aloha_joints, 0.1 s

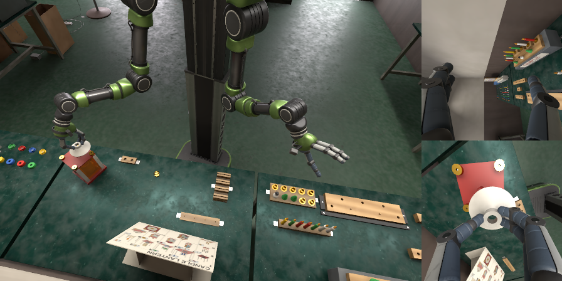R joints 26 9 96 11 -66 163, 545 -421 277, 1 0 -100, -99 17 -1, 23, tips 0 -21 145, 12 19 146, -12 20 146. L joints 60 -5 132 -1 -85 0, 340 664 512, 49 86 -14, -8 -12 -99, 126, tips 0 75 145, 12 -74 147, -12 -74 147. Torso joints 832. Base. Camera 852 406 1176, -54 -21 -81, -39 92 3
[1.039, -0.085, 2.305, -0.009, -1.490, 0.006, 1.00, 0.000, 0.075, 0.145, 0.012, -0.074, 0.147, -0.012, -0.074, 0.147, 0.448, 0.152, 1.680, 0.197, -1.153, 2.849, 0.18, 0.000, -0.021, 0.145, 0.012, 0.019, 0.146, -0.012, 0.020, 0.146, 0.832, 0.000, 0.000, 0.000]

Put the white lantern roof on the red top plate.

[1.040, -0.085, 2.306, -0.009, -1.490, 0.005, 1.00, 0.000, 0.075, 0.145, 0.012, -0.074, 0.147, -0.012, -0.074, 0.147, 0.460, 0.167, 1.656, 0.208, -1.148, 2.831, 0.07, 0.000, -0.013, 0.143, 0.012, 0.013, 0.144, -0.012, 0.012, 0.144, 0.832, 0.000, 0.000, -0.001]
